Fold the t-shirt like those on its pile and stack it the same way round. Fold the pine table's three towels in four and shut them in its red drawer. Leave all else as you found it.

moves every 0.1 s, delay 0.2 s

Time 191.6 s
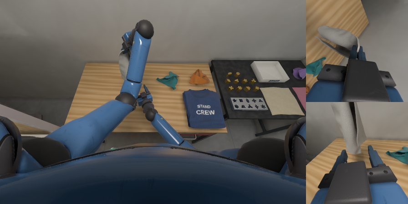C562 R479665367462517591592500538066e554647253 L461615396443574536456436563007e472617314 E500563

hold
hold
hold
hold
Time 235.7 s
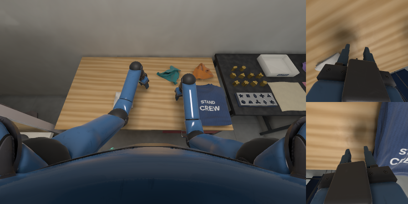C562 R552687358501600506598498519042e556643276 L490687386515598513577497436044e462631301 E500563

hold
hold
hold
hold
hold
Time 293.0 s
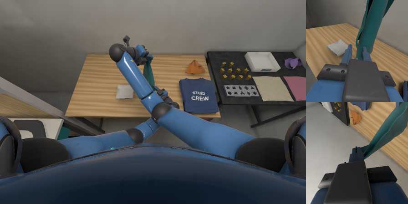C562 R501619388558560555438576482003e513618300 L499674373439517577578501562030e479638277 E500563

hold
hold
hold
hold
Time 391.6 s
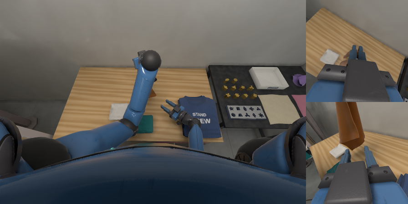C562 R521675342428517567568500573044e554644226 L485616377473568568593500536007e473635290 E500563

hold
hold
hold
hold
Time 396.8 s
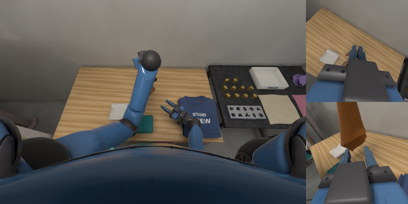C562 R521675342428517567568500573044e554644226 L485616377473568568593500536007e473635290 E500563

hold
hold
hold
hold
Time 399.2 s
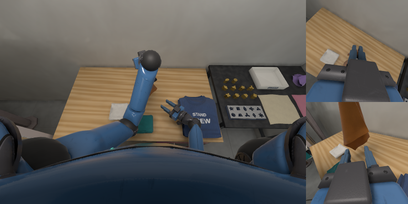C562 R521675342428517567568500573044e554644226 L485616377473568568593500536007e473635290 E500563

hold
hold
hold
hold
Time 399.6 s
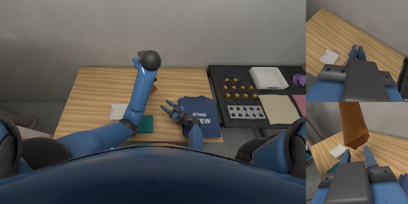C562 R521675342428517567568500573044e554644226 L485616377473568568593500536007e473635290 E500563

hold
hold
hold
hold
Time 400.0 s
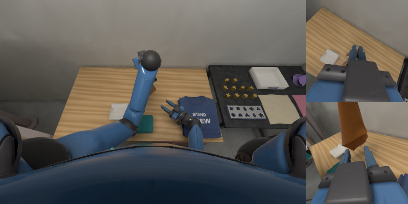C562 R521675342428517567568500573044e554644226 L485616377473568568593500536007e473635290 E500563

hold
hold
hold
hold
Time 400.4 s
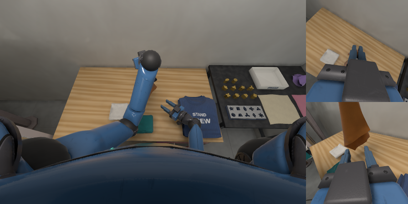C562 R521675342428517567568500573044e554644226 L485616377473568568593500536007e473635290 E500563

R500500501500499500500 L500500500500501500500
R500500503500498500500 L500500501500503500500
R499499504500498500500 L499499502500505500500
R499499505500497500500 L499499502500507500500
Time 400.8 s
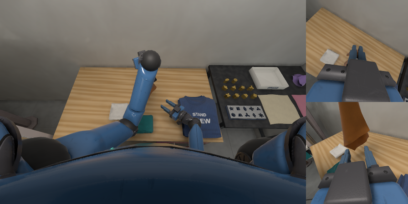C562 R521675342427517566567500574044e554645227 L485617377475568569594500534007e473635290 E500563

R499499506500495500500 L500499502500508500500
R499499508500495500500 L500500503500509500500
R499500508500495500500 L500500504500510500500
R499499507500495500500 L499500503500510500500
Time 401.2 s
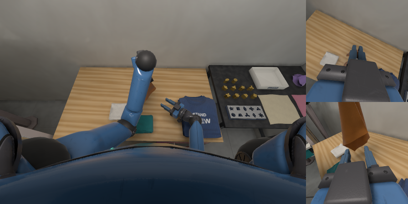C562 R521675346422517560561500579044e554646233 L485616379485568572598500521007e470636289 E500563

R499499507500495500500 L499499503500509500500
R499499507500495500500 L500499503500509500500
R499499507500495500500 L500499503500510500500
R499499507500495500500 L500500503500510500500
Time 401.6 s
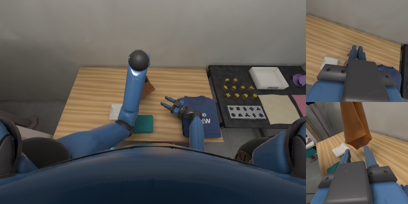C562 R520675349418517554555500584044e555647239 L485616380495568573600500506007e467636289 E500563

R499499507500495500500 L500500504500510500500
R499499506500495499500 L499499504500509500500
R498499506500495499500 L499499503500509500500
R497499506500495500500 L500500503500510500500
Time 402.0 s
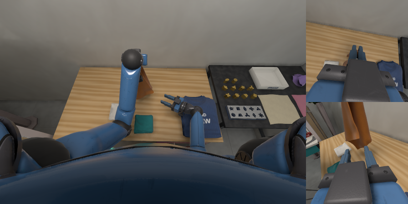C562 R520675351414517548549500587044e556648246 L485616382505568573600500493007e464637290 E500563

R496500505500495500500 L500500503500510500500
R496499506500495500500 L499500503500509500500
R495499506500495500500 L500499503500509500500
R494499505500495500500 L500499503500510500500
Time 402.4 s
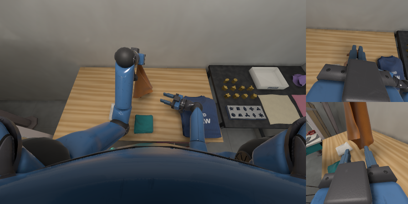C562 R518674354411517541542500591044e558647253 L485616383515568571598500479007e461637291 E500563

R492499505500494500500 L500499503500510499500
R492499505500495500500 L499499503500510499500
R492499505500495500500 L499500503500509500500
R492499505500495500500 L500500503500509500500
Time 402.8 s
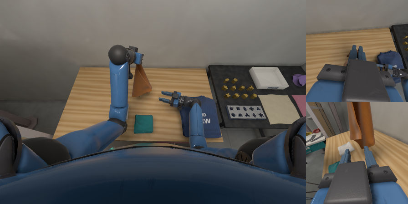C562 R515674357407517533534500594044e558647259 L485616385528568568593500462007e458636293 E500563

R492499505500496500500 L500500503500509500500
R493499503500496500497 L499499502500508500500
R495499502500497500497 L499499501500505500500
R497499502500498499500 L500500501500503500500
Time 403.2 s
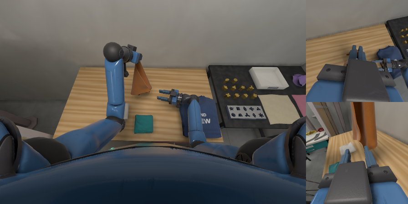C562 R512674359405517527528500596044e559646265 L485616386535568564588500452007e456635295 E500563

R498500500500499499497
L500499500500501500500
hold
hold
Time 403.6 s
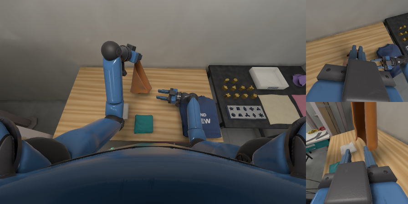C562 R511674359405518526526500597041e559646266 L485616386537568563586500449007e455635296 E500563

hold
hold
hold
hold
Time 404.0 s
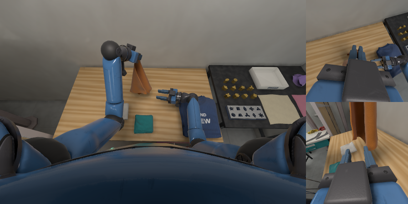C562 R511674359405518526526500597041e559646266 L485616386537568563586500449007e455635296 E500563

L500499499
R500499500
hold
hold
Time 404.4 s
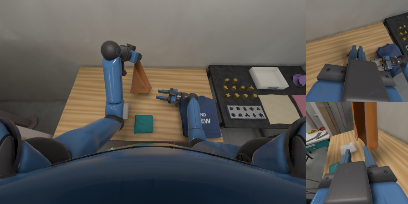C562 R511674359405518526526500597041e559646266 L485616386537568563586500449007e455635296 E500563

hold
hold
hold
hold
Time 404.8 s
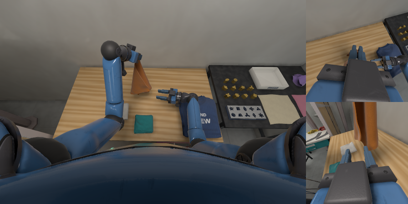C562 R511674359405518526526500597041e559646266 L485616386537568563586500449007e455635296 E500563

hold
hold
hold
hold
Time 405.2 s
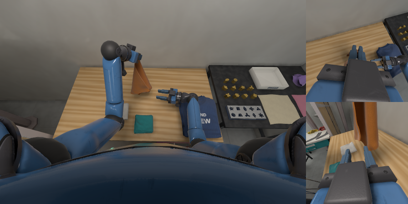C562 R511674359405518526526500597041e559646266 L485616386537568563586500449007e455635296 E500563

hold
hold
hold
hold
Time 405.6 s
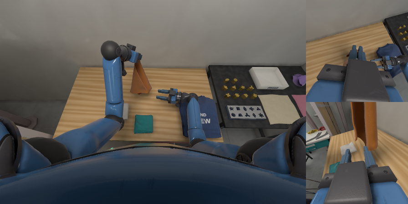C562 R511674359405518526526500597041e559646266 L485616386537568563586500449007e455635296 E500563

hold
hold
hold
hold
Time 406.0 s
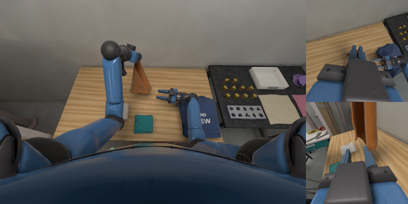C562 R511674359405518526526500597041e559646266 L485616386537568563586500449007e455635296 E500563

hold
hold
hold
hold
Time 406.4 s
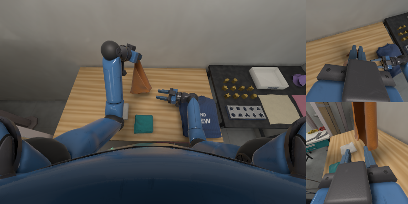C562 R511674359405518526526500597041e559646266 L485616386537568563586500449007e455635296 E500563

hold
hold
hold
hold
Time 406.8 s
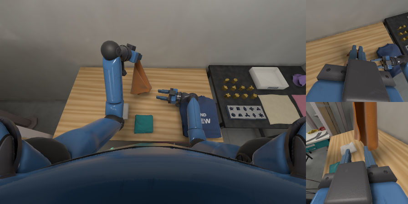C562 R511674359405518526526500597041e559646266 L485616386537568563586500449007e455635296 E500563

hold
hold
hold
hold
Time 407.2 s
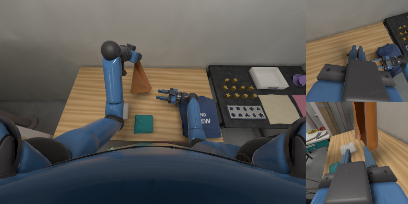C562 R511674359405518526526500597041e559646266 L485616386537568563586500449007e455635296 E500563

hold
hold
hold
hold
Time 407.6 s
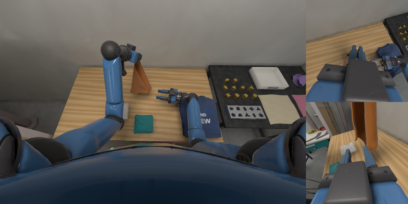C562 R511674359405518526526500597041e559646266 L485616386537568563586500449007e455635296 E500563

hold
hold
hold
hold
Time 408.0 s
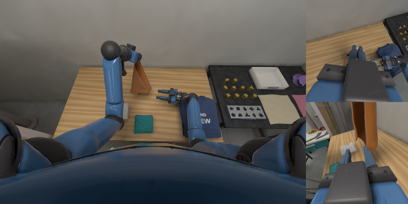C562 R511674359405518526526500597041e559646266 L485616386537568563586500449007e455635296 E500563

hold
hold
hold
hold
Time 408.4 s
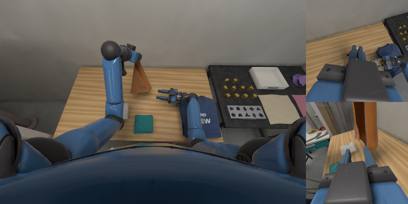C562 R511674359405518526526500597041e559646266 L485616386537568563586500449007e455635296 E500563

hold
hold
hold
hold
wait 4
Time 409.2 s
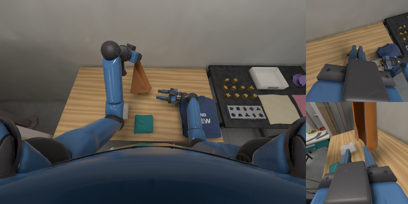C562 R511674359405518526526500597041e559646266 L485616386537568563586500449007e455635296 E500563

hold
hold
hold
hold
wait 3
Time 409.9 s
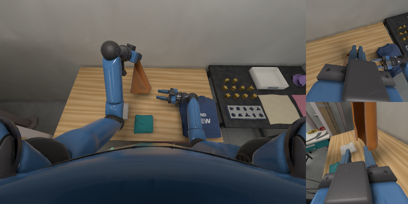C562 R511674359405518526526500597041e559646266 L485616386537568563586500449007e455635296 E500563

hold
hold
hold
hold
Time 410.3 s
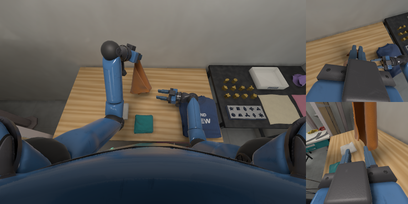C562 R511674359405518526526500597041e559646266 L485616386537568563586500449007e455635296 E500563

hold
hold
hold
hold
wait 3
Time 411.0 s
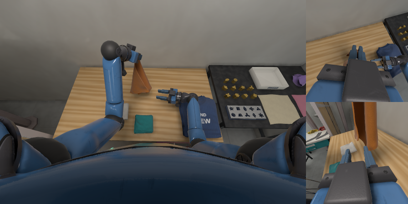C562 R511674359405518526526500597041e559646266 L485616386537568563586500449007e455635296 E500563

hold
hold
hold
hold
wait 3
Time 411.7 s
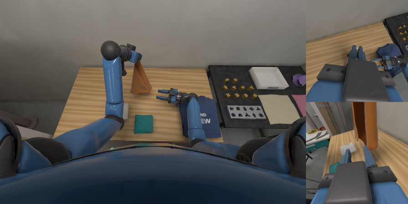C562 R511674359405518526526500597041e559646266 L485616386537568563586500449007e455635296 E500563

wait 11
R498499500
R495498501500500500497
R492498502
R490497502
R488497502
R486497503500500500496
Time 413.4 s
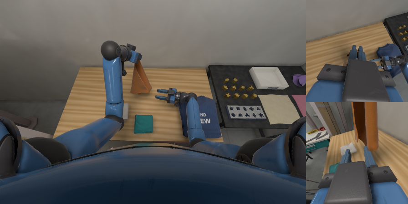C562 R508673360405518526526500597039e558646267 L485616386537568563586500449007e455635296 E500563

R485498503
R485499503
R486499504
R485500504500500500497
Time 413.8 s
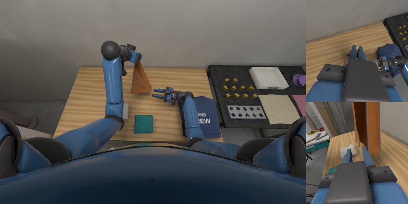C562 R502672361405518526526500597034e557646268 L485616386537568563586500449007e455635296 E500563

R485502503
R486502503
R488502503
R489503503
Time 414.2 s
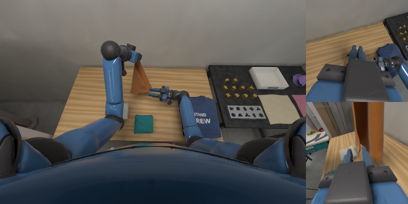C562 R495673363405518526526500597031e555645270 L485616386537568563586500449007e455635296 E500563

R492502502
R495501501
R497501501
hold
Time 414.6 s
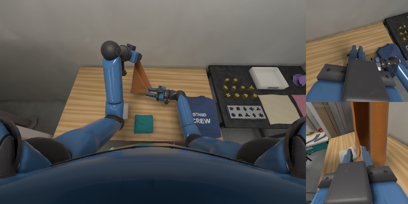C562 R491674364405518526526500597031e555645272 L485616386537568563586500449007e455635296 E500563

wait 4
R500500499
hold
hold
hold
R500499500500500500484
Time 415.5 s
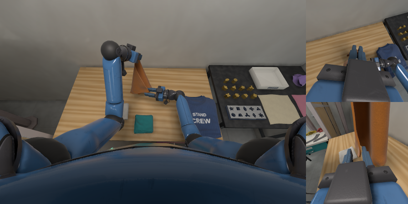C562 R490674364405518526526500597031e554645272 L485616386537568563586500449007e455635296 E500563

R500499501500500500469
hold
R501500501
hold
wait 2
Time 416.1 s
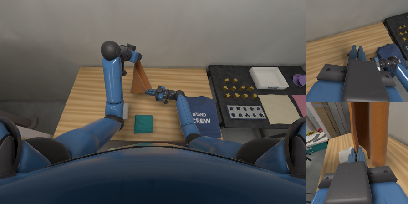C562 R490674365405518526526500597003e554644273 L485616386537568563586500449007e455635296 E500563

hold
hold
hold
hold
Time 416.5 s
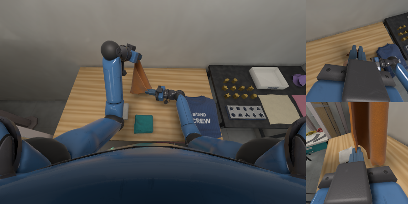C562 R490674365405518526526500597003e554644273 L485616386537568563586500449007e455635296 E500563

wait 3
R502499500500500499500 L498500499500498499500
R505499499501501497500 L497500498499495497500
R509498498502501494500 L495500497498493495500
R512497498502501492500 L493500497497491494500
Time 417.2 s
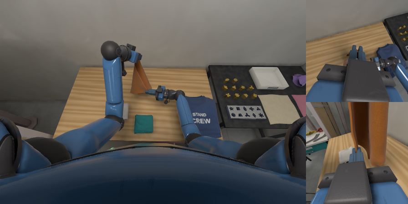C562 R491674365405520526526499596003e555645272 L484616386537568564588498452007e455635295 E500563

R515496499502501491500 L492501497496488493500
R516496499503501490500 L491502496495487492500
R516495499503502489500 L491502496495487491500
R516495499503502489500 L491502496495487491500
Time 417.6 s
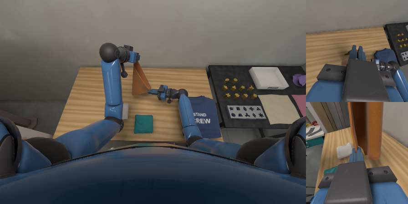C562 R497673364409530528527493596003e556646268 L481617385533568565593487466007e454636293 E500563

R515495499503501489500 L491503496495486491500
R515494500503501489500 L491503496496486491500
R515493500503502489500 L492503495496487491500
R515492500503502489500 L492504495495487491500
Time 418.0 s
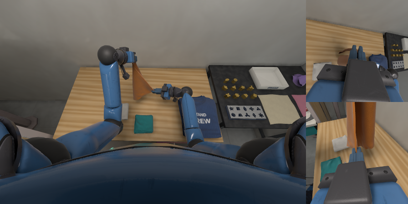C562 R504670364416544532527484595003e556646265 L477618383529568567595472487007e454638291 E500563

R515492500503501489500 L492505495495486491500
R514492500503501489500 L492506495495486491500
R514491500503501488500 L493507494495487491500
R514491501503501488500 L493507494496487491500
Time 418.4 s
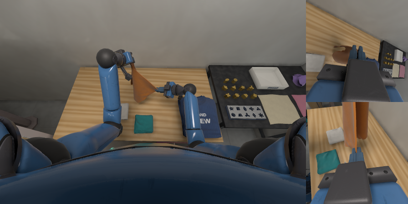C562 R512667364426557537526474593003e557646264 L473621381524570567589457512007e453639288 E500563

R513490501503502489500 L494507494496487492500
R512489501503502489500 L495507494495486492500
R512489501504501489500 L495508494495486491500
R512489501504501489500 L495509494495487491500
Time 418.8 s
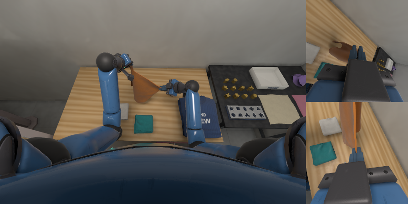C562 R517663364437566541523466591003e556646264 L470624378520571567580449531007e453640285 E500563

R512489501503502489500 L494509494495487491500
R511488502503502489500 L495509493496487491500
R510488502503501489500 L496509493496486491500
R510487502503501489500 L497510493495486491500
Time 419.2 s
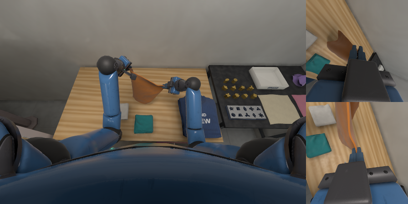C562 R523658365450574545519458589003e556646265 L468628376516574566564441550007e452642281 E500563

R509487502503502489500 L499510493495487491500
R508487502503502489500 L500510493495487491500
R508487502503501489500 L500510493495487491500
R508486502503501488500 L500511493495487491500
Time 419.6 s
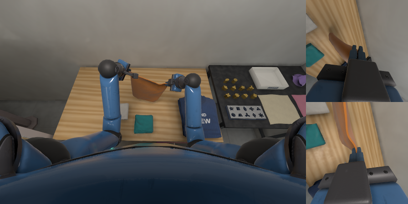C562 R527652366464579550513452586003e555646268 L467632373513576563542438566007e452643278 E500563

R507486502503501489500 L500511493496486492500
R506486502503502489500 L500511493496487492500
R505488502503502490500 L500510493496488492500
R505489502502501491500 L500509494496490493500
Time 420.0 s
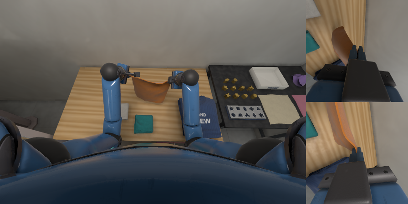C562 R530646367479582554506446584003e553645271 L467637370511579560519439577007e453644275 E500563

R504492501501500493500 L501507496497492495500
R502494501501500496500 L501505497498495496500
R501497501501501498500 L500502499499498498500
hold
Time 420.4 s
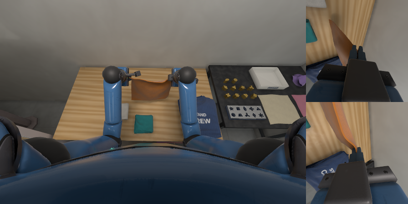C562 R532642367490582556500443582003e551644274 L467641367510581557501442582007e453644273 E500563

hold
hold
hold
hold
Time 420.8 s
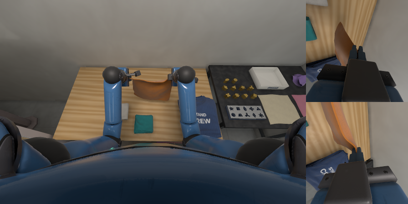C562 R532642368491582557501443582003e551644274 L467641368510581557501443582007e452644273 E500563

hold
hold
hold
hold
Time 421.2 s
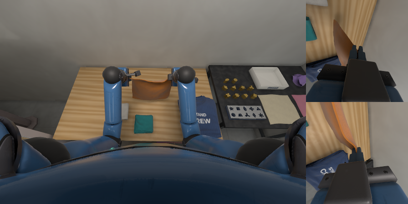C562 R532642368491582557501443582003e551644274 L467641368510581557501442582007e452644273 E500563

L500500499
hold
hold
hold
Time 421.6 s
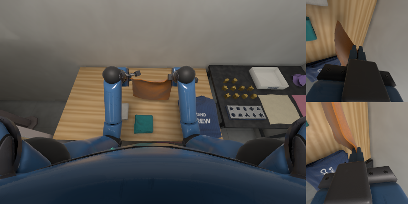C562 R532642368491582557501443582003e551644274 L467641367510581557501442582007e452644273 E500563

hold
hold
hold
hold
